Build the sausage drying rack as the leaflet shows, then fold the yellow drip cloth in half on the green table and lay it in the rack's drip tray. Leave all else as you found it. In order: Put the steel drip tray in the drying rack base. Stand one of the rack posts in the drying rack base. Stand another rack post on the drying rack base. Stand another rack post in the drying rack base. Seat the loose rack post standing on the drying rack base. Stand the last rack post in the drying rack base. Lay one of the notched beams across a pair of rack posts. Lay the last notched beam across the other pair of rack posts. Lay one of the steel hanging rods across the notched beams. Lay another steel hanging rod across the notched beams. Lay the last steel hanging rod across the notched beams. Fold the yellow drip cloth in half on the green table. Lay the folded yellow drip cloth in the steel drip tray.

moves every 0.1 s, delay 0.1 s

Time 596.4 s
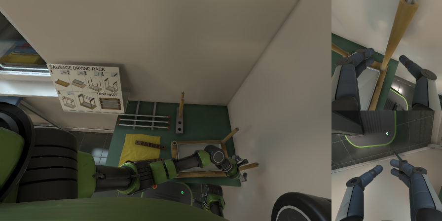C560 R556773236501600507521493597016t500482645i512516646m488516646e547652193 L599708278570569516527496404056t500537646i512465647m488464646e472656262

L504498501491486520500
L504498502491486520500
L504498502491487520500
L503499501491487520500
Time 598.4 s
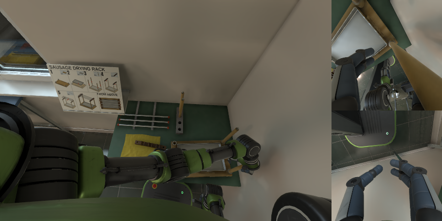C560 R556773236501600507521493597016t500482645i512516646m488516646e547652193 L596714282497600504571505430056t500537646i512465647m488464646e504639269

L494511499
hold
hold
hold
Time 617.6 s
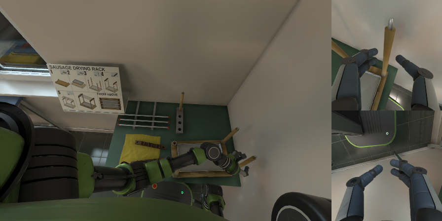C560 R556773236501600507521493597016t500482645i512516646m488516646e547652193 L598698282580558518527492404040t500529645i512472647m488472647e468658261

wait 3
L505501501500500499500t500499500i500502500m500501500
L511503503t500492498i500507498m500506498
L516504504500500498500t500497500i500504500m500504500
L517503504t500494499i500505499m500506499
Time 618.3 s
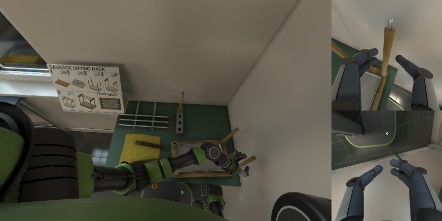C560 R556773236501600507521493597016t500482645i512516646m488516646e547652193 L599698282580557518527492404037t500527645i512474647m488474647e469657261

L512502503t500486495i500512497m500512497
Lt500497500i500503500m500502500
Lt500503502i500497501m500497501
Li500496502m500499502
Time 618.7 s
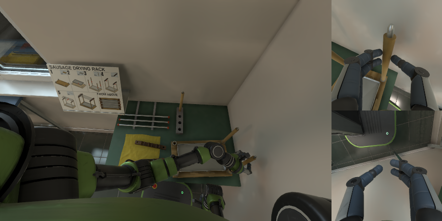C560 R556773236501600507521493597016t500482645i512516646m488516646e547652193 L604699284581556518527491404017t500517642i512483645m488483645e473656263

Lm500503501
Lt500501500m500504500
Lm500505500
Lm500505500
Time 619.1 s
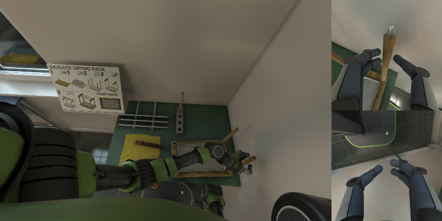C560 R556773236501600507521493597016t500482645i512516646m488516646e547652193 L604699284581556518527491404026t500523646i512479647m488482647e473656263

hold
Lm500505500
Lm500505500
Lm500505500
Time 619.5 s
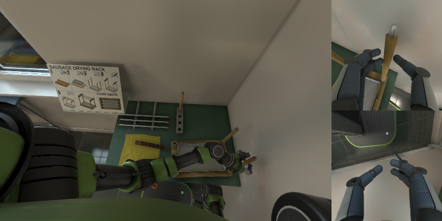C560 R556773236501600507521493597016t500482645i512516646m488516646e547652193 L604699284581556518527491404024t500523645i512479647m488487647e473656263

Lm500505500
Lt500499500i500501500m500501500
Lt500490497i500508498m500507497
Lt500484495i500512496m500511495
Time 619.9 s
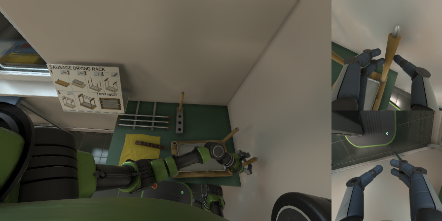C560 R556773236501600507521493597016t500482645i512516646m488516646e547652193 L604699284581556518527491404022t500524645i512479647m488490647e473656263

Lt500488496i500509497m500508496
L499500499501500499500t500495499i500504499m500506498
L496500496503500498500t500502502i500498502m500500501
L493500493504500496500
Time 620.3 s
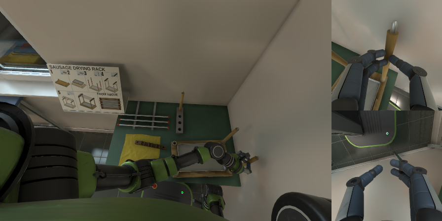C560 R556773236501600507521493597016t500482645i512516646m488516646e547652193 L604699284581556518527492404003t500513642i512489644m488497644e473656263

L489500489505500494500t500502501i500498501
L487500488506500493500t500499500i500502500m500502500
L487500487507500492500t500497499i500503499m500503499
L488500489506500493500t500499501i500503501m500500501
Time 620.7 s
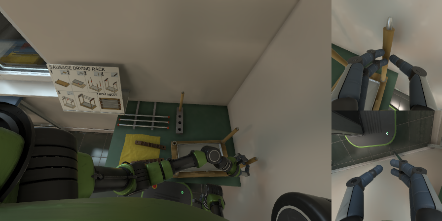C560 R556773236501600507521493597016t500482645i512516646m488516646e547652193 L601699281584550521527495404005t500514644i512487645m488497645e469657261

L492500492t500499502
L496499496502500498500t500499502i500502502
Lt500497501i500504501
L499500500t500495500i500505500
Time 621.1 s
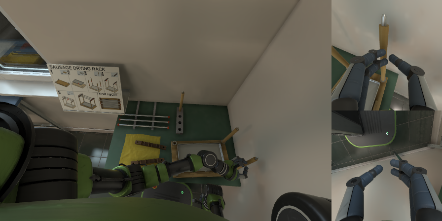C560 R556773236501600507521493597016t500482645i512516646m488516646e547652193 L599699278587544523527498404003t500513645i512490647m488496646e464658259

Lt500495500i500506499
Lt500495500
Lt500494498i500505498m500504499
L499499499t500485492i500512494m500512494
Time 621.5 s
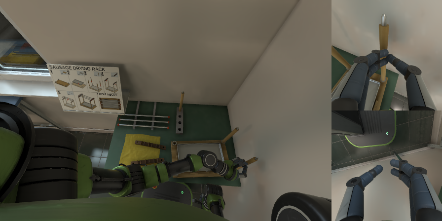C560 R556773236501600507521493597016t500482645i512516646m488516646e547652193 L599699278587544523527499404000t500507646i512495646m488496646e464658259

Lt500478486i500519490m500518490
Lt500483490i500514493m500514492
Lt500489493i500509495m500509495
Lt500504499i500494500m500494500
Lt500520502i500480502m500478502
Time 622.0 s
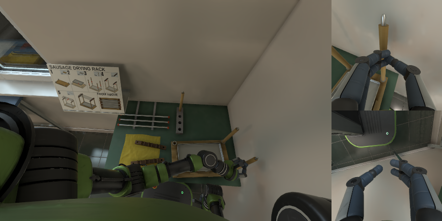C560 R556773236501600507521493597016t500482645i512516646m488516646e547652193 L599699278587544523527499404000t500503643i512499645m488499645e464658259

Lt500524502i500474502m500473502
Lt500522503i500477502
Lt500512501
hold
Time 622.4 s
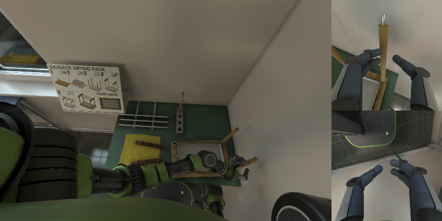C560 R556773236501600507521493597016t500482645i512516646m488516646e547652193 L599699278587544523527499404031t500525645i512477647m488476647e464658259

Lt500501500i500499500m500499500
L502500501499500501500t500497500i500503500m500503500
L506500504498500503500t500492498i500507498m500507498
L511500507496500506500t500497499i500503499m500503499
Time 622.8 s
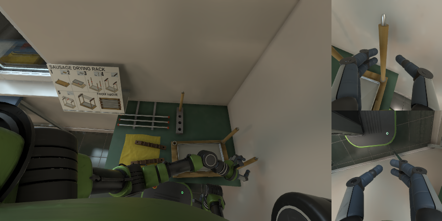C560 R556773236501600507521493597016t500482645i512516646m488516646e547652193 L599699278586545523527498404038t500528645i512473647m488473647e464658259

L514500509495500508500t500501500i500499500m500499500
L516500510495500509500t500503501i500498501m500498501
L515500509495500509500
L512500507496500507500
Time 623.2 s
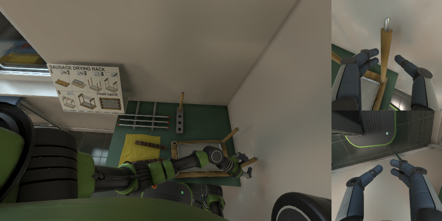C560 R556773236501600507521493597016t500482645i512516646m488516646e547652193 L604700281582553521527496404035t500527645i512474646m488474647e471657261

hold
hold
hold
Lt500496500i500505500m500505500
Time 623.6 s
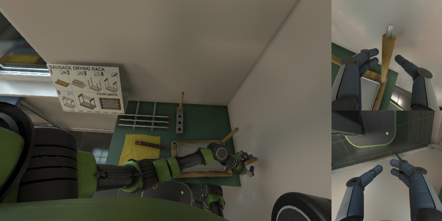C560 R556773236501600507521493597016t500482645i512516646m488516646e547652193 L606700282579558519527494404036t500527645i512474646m488474647e475655263

hold
Lt500496500i500505500m500505500
Lt500496500i500505500m500505500
Lt500496500i500505500m500505500
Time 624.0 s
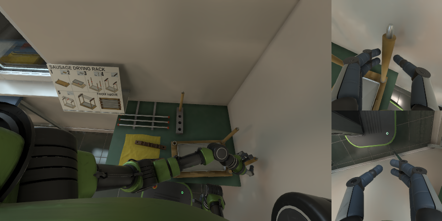C560 R556773236501600507521493597016t500482645i512516646m488516646e547652193 L606700282579558519527494404027t500523645i512479646m488479647e476655263

Lt500496500i500505500m500505500
Lt500496500i500505500m500505500
Lt500496500i500505500m500506500
Lt500498500i500505500m500501500
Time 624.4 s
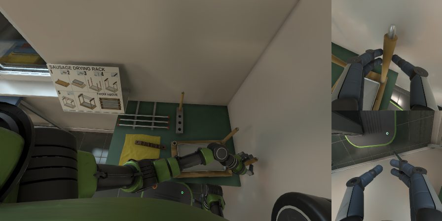C560 R556773236501600507521493597016t500482645i512516646m488516646e547652193 L606700282579558519527494404018t500519645i512485647m488484647e476655263

Lt500501500i500505500
Lt500495498i500504499m500506498
Lt500484494i500510496m500514495
Lt500475488i500517491m500520491
Lt500474487i500518491m500521491
Li500518491m500522490
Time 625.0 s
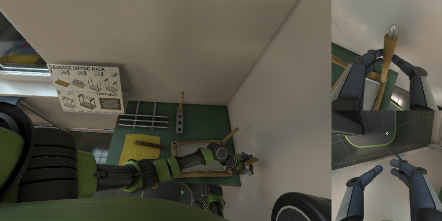C560 R556773236501600507521493597016t500482645i512516646m488516646e547652193 L606700282579558519527494404013t500517645i512488646m488485647e476655263

hold
hold
L496498498501500498500
L493498496502500496500
L490498494503500495500
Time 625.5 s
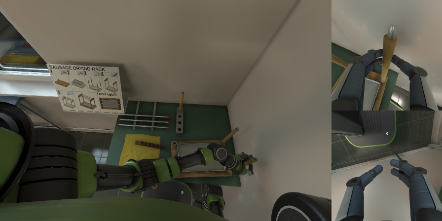C560 R556773236501600507521493597016t500482645i512516646m488516646e547652193 L606700282580557519527495404012t500516644i512488646m488485647e475655263

L490498493503500494500
L492498495
hold
hold
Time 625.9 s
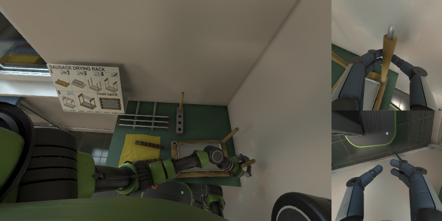C560 R556773236501600507521493597016t500482645i512516646m488516646e547652193 L603700281582552521527497404012t500516644i512488646m488485647e471657261

hold
hold
hold
L495499497502500497500
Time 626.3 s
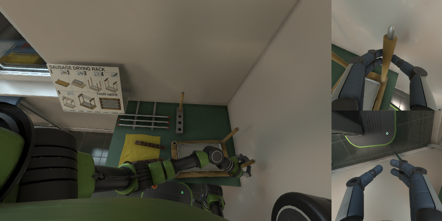C560 R556773236501600507521493597016t500482645i512516646m488516646e547652193 L603700281583552521527497404012t500516644i512488646m488485647e471657261

L491499494503500495500
L488500492505500492500
L487500491505500492500
L489503493504500494500
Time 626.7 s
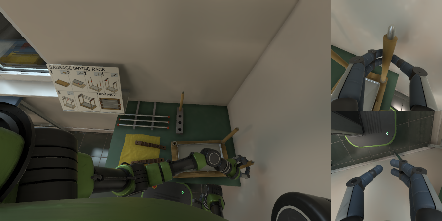C560 R556773236501600507521493597016t500482645i512516646m488516646e547652193 L601700279585547523527499404012t500516644i512488646m488485647e468658260

L492506496502500496500
L496509498
L497511499t500477489i500518491
L498512499
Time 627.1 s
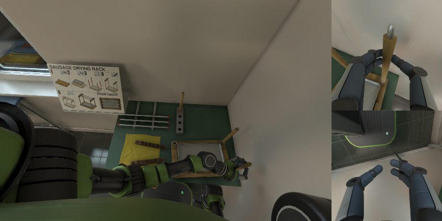C560 R556773236501600507521493597016t500482645i512516646m488516646e547652193 L599700278587542524527500404009t500514643i512491645m488486646e465658259

Lt500488494m500513494
Li500510496m500510496
Lt500508507i500496505m500496505
hold
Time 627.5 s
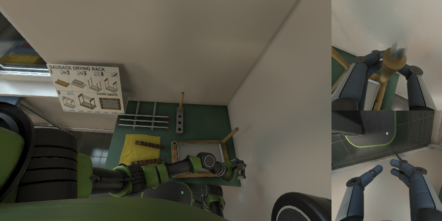C560 R556773236501600507521493597016t500482645i512516646m488516646e547652193 L599703278587542524527500404000t500503639i512498642m488498643e464658259

Lt500506505i500498503m500499503
Lt500500502i500501501
Lt500497501
Lt500496500
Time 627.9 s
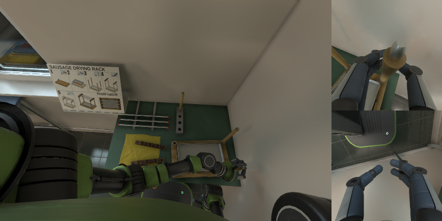C560 R556773236501600507521493597016t500482645i512516646m488516646e547652193 L599703278587542524527500404000t500508645i512495646m488496647e465658259

Lt500492496i500507497m500507497
Lt500483490i500514493m500514493
Lt500477485i500520489m500520489
Lt500482488i500515491m500515491
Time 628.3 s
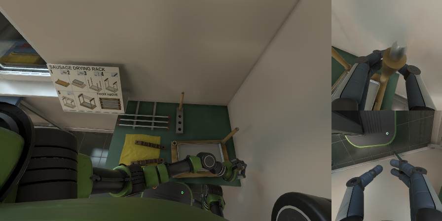C560 R556773236501600507521493597016t500482645i512516646m488516646e547652193 L599703278587542524527500404000t500504643i512498645m488498645e465658259

Lt500499497i500498498m500498498
Lt500520502i500481501m500482501
Lt500527503i500475502m500476502
Lt500524504
Lt500516501i500482501m500481501
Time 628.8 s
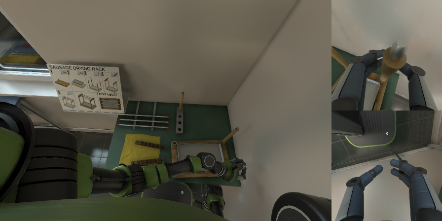C560 R556773236501600507521493597016t500482645i512516646m488516646e547652193 L599703278587542524527500404013t500516644i512486645m488487645e465658259

Lt500507500i500490500m500489500
Lt500504500
Li500498500
hold
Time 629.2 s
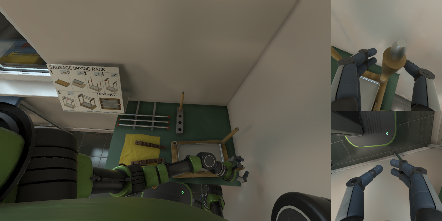C560 R556773236501600507521493597016t500482645i512516646m488516646e547652193 L599703278587542524527500404045t500531645i512470646m488470646e465658259

L498499499499499501500
L495497498496498505500
L492494497492497509500
L490492495489495514500
L489491495487494517500
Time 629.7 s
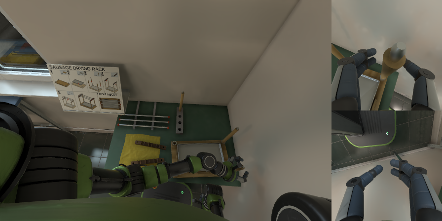C560 R556773236501600507521493597016t500482645i512516646m488516646e547652193 L598702277585547524528497404046t500532645i512469646m488469646e464659258

L489490495485493519500
L491491496485493519500
L493492498485493519500
L495494499485493519500
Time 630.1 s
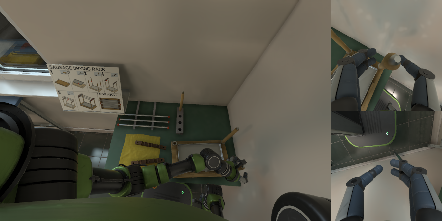C560 R556773236501600507521493597016t500482645i512516646m488516646e547652193 L594700276572566521536489407046t500532645i512469646m488469646e464658259

L496496500484493519500
L498498500484493519500
L499501500484493520500
L500503501485494520500
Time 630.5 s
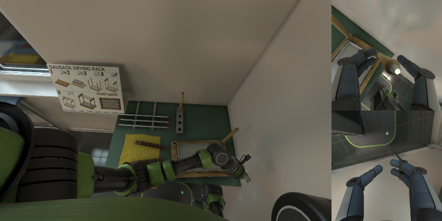C560 R556773236501600507521493597016t500482645i512516646m488516646e547652193 L593699275555583513546483413046t500532645i512469646m488469646e471657260

L500505501485494519500
L500506501486494518500
L500506500488495515500
L499504500491496511500
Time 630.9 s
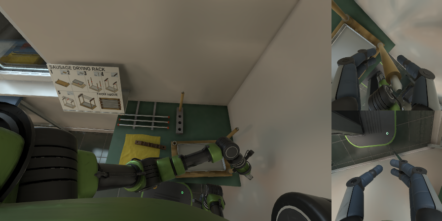C560 R556773236501600507521493597016t500482645i512516646m488516646e547652193 L592701276535594501556480420046t500532645i512469646m488469646e480653264

L499503500
L498501500498498503500
L499500500499499501500
hold
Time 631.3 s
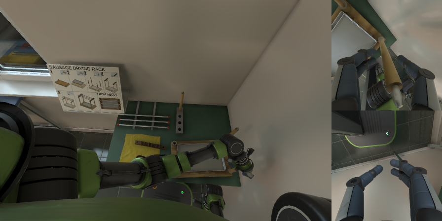C560 R556773236501600507521493597016t500482645i512516646m488516646e547652193 L592702275526597495561479424046t500532645i512469646m488469646e485651266

hold
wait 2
L499503499t500496500i500505500m500505500
L500508500
L500512500t500496500
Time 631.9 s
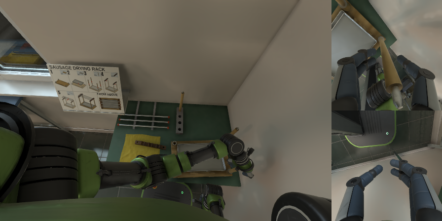C560 R556773236501600507521493597016t500482645i512516646m488516646e547652193 L592703276525597494562479424045t500532645i512470646m488469646e485651266

L501512500
L500509500t500489497i500508498m500508498
Lt500497500i500502500m500502500
Lt500490497i500508498m500508498
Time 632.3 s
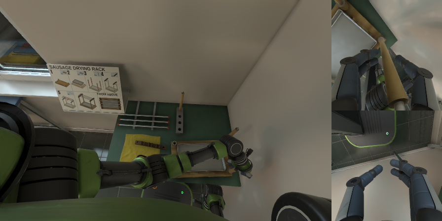C560 R556773236501600507521493597016t500482645i512516646m488516646e547652193 L593706276525597494562479424035t500526645i512475646m488475646e486651266

Lt500500502i500501501m500501501
Lt500496501i500508501m500508501
Lt500498500i500502500m500502500
Lt500486495i500510497m500511497
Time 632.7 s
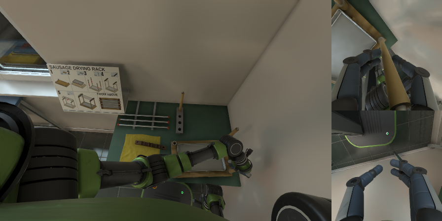C560 R556773236501600507521493597016t500482645i512516646m488516646e547652193 L593707276525597494562479424024t500521645i512480646m488480646e486651266

Lt500477490i500517493m500517493
Lt500477489i500517493m500518493
Li500514495
Lt500479490
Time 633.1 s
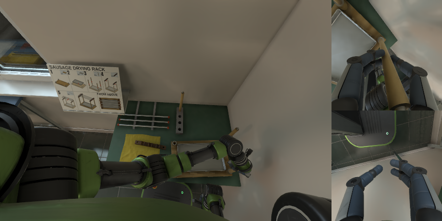C560 R556773236501600507521493597016t500482645i512516646m488516646e547652193 L593707276525597494562479424010t500515643i512488644m488487644e486651266

L499499500
L502499501500500503500
L507499503498500506500
L512498505497500509500
L515499506496500511500
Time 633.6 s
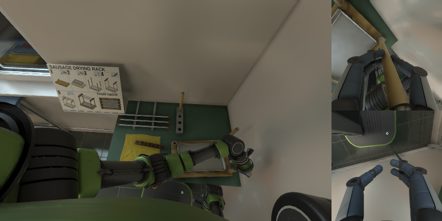C560 R556773236501600507521493597016t500482645i512516646m488516646e547652193 L594707276522597493562480424010t500515643i512488644m488487644e488650267

L514499505497500511500
L512500504497500509500
L507500503
hold
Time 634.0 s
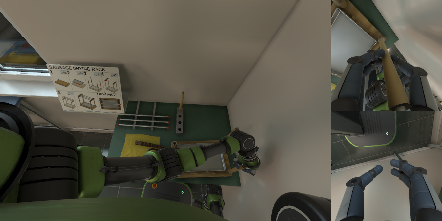C560 R556773236501600507521493597016t500482645i512516646m488516646e547652193 L599706278511599489564484425010t500515643i512488644m488487644e498643270

L499500500500500501500
hold
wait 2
L498505499
L497510499
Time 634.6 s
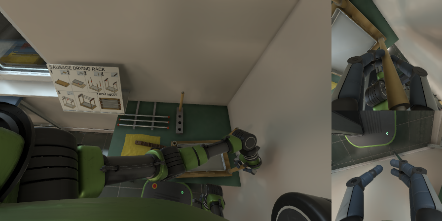C560 R556773236501600507521493597016t500482645i512516646m488516646e547652193 L599706278510599488564485425010t500515643i512488644m488487644e501641271

L497516499
L496521499
L495524499
L495524499
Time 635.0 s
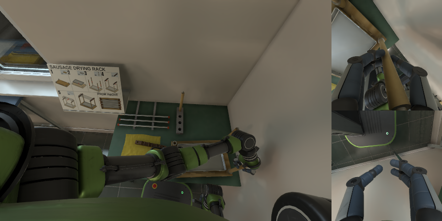C560 R556773237501600507521493597016t500482645i512516646m488516646e547652194 L600709278511599489564485425010t500515643i512488644m488487644e502641272

L494524499
L494523499
L494519499
hold
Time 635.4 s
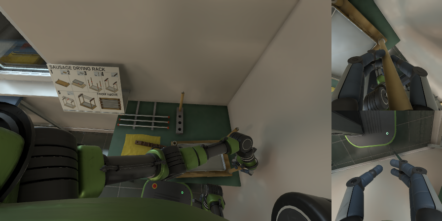C560 R556773237501600507521493597016t500482645i512516646m488516646e547652193 L599713278511599489564484425010t500515643i512489644m488487644e502640272

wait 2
L496510499
L497506499
L499502499
L500499500t500484493i500510496m500511496
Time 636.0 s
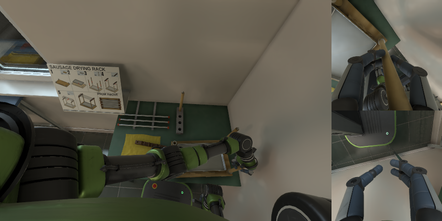C560 R556773237501600507521493597016t500482645i512516646m488516646e547652193 L599714278511599489564484425010t500515643i512489644m488487645e503640272

L499498500t500494498i500503499m500504499
Lt500501500i500499500m500499500
Lt500502500i500498500m500498500
Lt500503500i500496500m500497500
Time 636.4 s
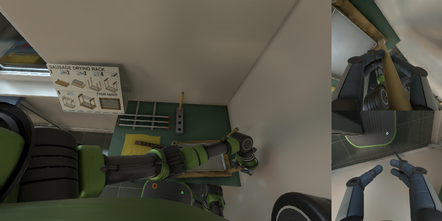C560 R556773236501600507521493597016t500482645i512516646m488516646e546652193 L599713278510599488564485425013t500516644i512488645m488486645e502640272

Lt500503500i500496500m500496500
Lt500514501i500484501m500486501
Lt500517501m500486501
Lt500518501i500487501
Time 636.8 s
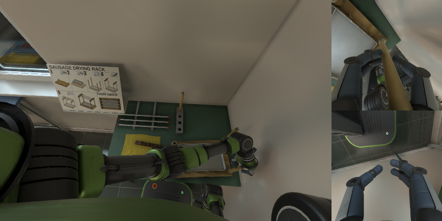C560 R556773236501600507521493597016t500482645i512516646m488516646e547652193 L599713278510599489565485425029t500525644i512479645m488478645e502640272

Lt500513501i500494501m500494501
L499498499i500497501
L499494499
L499488499t500501500
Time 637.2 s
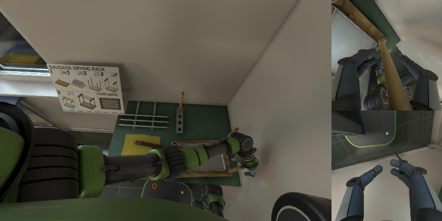C560 R556773236501600507521493597016t500482645i512516646m488516646e547652193 L599713278510599489564485425054t500540646i512470646m488470647e502640272

L498486499t500497500
L499484500t500493500
L499488500t500492500
hold
